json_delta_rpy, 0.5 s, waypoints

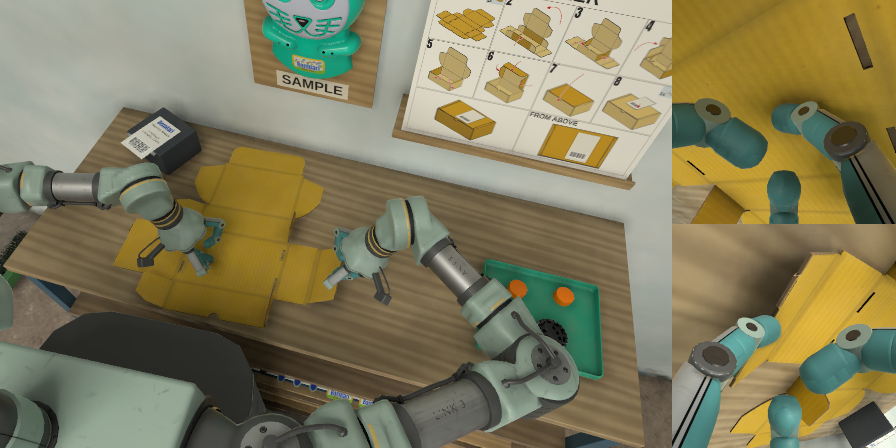R 432 -230 63, 0 44 -90, -1 90 44, 16, tips 0 -11 152, 16 10 108, -16 10 108. L 429 47 16, 1 -31 -95, -1 95 -31, 9, tips 0 0 146, 17 -10 108, -16 -9 109. Base. Camera 13 -274 884, 54 7 -84, 19 -98 4

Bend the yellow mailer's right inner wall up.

{"right": {"position": {"x": -0.6, "y": 11.7, "z": -2.0}, "rotation": {"roll": 0.9, "pitch": 0.2, "yaw": 0.5}, "thumb": {"thumb_x": 0.0, "thumb_y": 23.3, "thumb_z": -12.6}, "index": {"index_x": 0.3, "index_y": 0.3, "index_z": 0.6}, "middle": {"middle_x": -0.5, "middle_y": -0.5, "middle_z": 0.6}}, "left": {"position": {"x": -0.6, "y": 1.5, "z": -12.9}, "rotation": {"roll": 0.5, "pitch": 0.5, "yaw": 0.1}, "grip": 0.18, "thumb": {"thumb_x": 0.0, "thumb_y": 24.0, "thumb_z": 9.5}, "index": {"index_x": -0.3, "index_y": 0.0, "index_z": 0.8}, "middle": {"middle_x": -0.4, "middle_y": -0.1, "middle_z": 0.7}}, "base": {"forward": 0.0, "left": 0.2, "turn_left": 0.1}}
